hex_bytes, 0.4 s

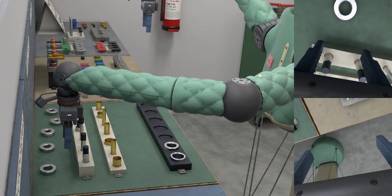R 18 433 2036, 0 100 0, -14 0 99, 110. L -221 630 1247, -4 100 0, -23 0 97, 66. Base. Camera 737, 2 36 93, 100 -5 0

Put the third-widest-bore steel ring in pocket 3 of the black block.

804803803800800800000A6D7AAAF7800800800677800800800
